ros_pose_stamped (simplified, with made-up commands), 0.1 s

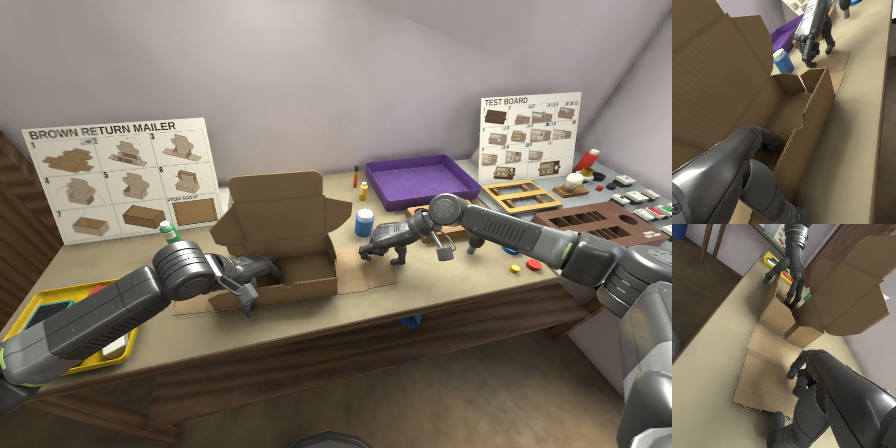R 493 -240 5, 7 8 -99, 31 95 10, 32, tips 16 15 108, 16 79 109, 6 44 74, -10 40 66, -22 39 60. L 457 59 18, -5 -5 -100, -76 65 1, 96, tips 15 7 123, 21 -105 124, 4 -107 125, -13 -106 122, -28 -104 102. Base. Camera 113 -21 540, 70 -18 -69, -23 -97 2
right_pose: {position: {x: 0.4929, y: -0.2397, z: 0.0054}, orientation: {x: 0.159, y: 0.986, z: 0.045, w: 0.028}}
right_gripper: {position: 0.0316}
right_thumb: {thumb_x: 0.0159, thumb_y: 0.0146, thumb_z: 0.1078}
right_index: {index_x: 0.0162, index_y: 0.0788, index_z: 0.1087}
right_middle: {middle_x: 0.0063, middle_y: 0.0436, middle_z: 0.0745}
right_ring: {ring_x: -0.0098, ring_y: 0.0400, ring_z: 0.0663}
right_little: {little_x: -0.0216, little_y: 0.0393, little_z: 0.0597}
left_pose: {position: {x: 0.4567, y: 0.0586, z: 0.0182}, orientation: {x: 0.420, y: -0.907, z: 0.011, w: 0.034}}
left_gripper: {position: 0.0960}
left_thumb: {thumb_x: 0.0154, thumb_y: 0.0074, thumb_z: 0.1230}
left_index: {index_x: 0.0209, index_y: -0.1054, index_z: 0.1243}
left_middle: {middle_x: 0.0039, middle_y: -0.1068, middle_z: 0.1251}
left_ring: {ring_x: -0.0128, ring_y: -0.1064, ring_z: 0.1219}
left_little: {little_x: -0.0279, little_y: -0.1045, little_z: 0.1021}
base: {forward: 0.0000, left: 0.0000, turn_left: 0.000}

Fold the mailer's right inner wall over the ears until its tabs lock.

right_pose: {position: {x: 0.4933, y: -0.2453, z: 0.0000}, orientation: {x: 0.160, y: 0.986, z: 0.045, w: 0.027}}
right_thumb: {thumb_x: 0.0153, thumb_y: 0.0148, thumb_z: 0.1080}
right_index: {index_x: 0.0161, index_y: 0.0789, index_z: 0.1087}
right_middle: {middle_x: 0.0063, middle_y: 0.0438, middle_z: 0.0749}
right_ring: {ring_x: -0.0099, ring_y: 0.0400, ring_z: 0.0665}
right_little: {little_x: -0.0210, little_y: 0.0393, little_z: 0.0602}
left_pose: {position: {x: 0.4498, y: 0.0606, z: 0.0019}, orientation: {x: 0.416, y: -0.907, z: -0.017, w: 0.057}}
left_gripper: {position: 0.0834}
left_thumb: {thumb_x: 0.0151, thumb_y: 0.0063, thumb_z: 0.1232}
left_index: {index_x: 0.0209, index_y: -0.1055, index_z: 0.1245}
left_middle: {middle_x: 0.0061, middle_y: -0.0951, middle_z: 0.1281}
left_ring: {ring_x: -0.0128, ring_y: -0.1064, ring_z: 0.1220}
left_little: {little_x: -0.0278, little_y: -0.1039, little_z: 0.1025}
